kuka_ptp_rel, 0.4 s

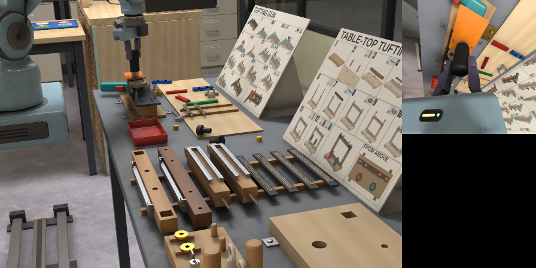R joints -43 36 -3 110 -7 39 81, 424 315 898, 0 0 -100, 80 61 0, 28. Torso joints 520. Base. Camera 177 -1373 1218, 24 91 -33, 96 -27 -4

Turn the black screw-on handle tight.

PTP_REL {A1 -10.21, A2 0.67, A3 -15.05, A4 1.48, A5 15.04, A6 0.62, A7 36.23}
GRIP(18.7)
